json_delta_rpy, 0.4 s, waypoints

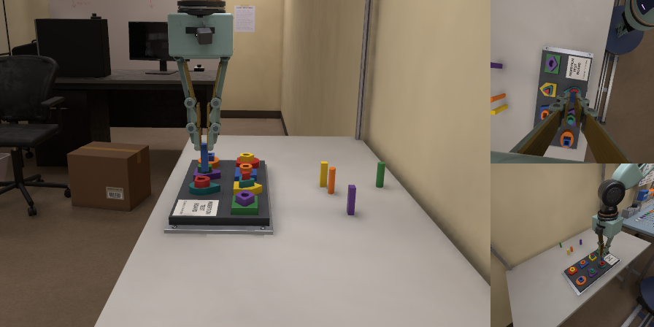R 685 269 139, 0 0 -100, -85 52 0, 12. Base. Camera 246 -591 378, 51 81 -29, 85 -53 1

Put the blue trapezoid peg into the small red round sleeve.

{"arm": {"position": {"x": -4.6, "y": 7.1, "z": -10.4}, "rotation": {"roll": 0.3, "pitch": 0.1, "yaw": -0.8}, "grip": 0.00}}
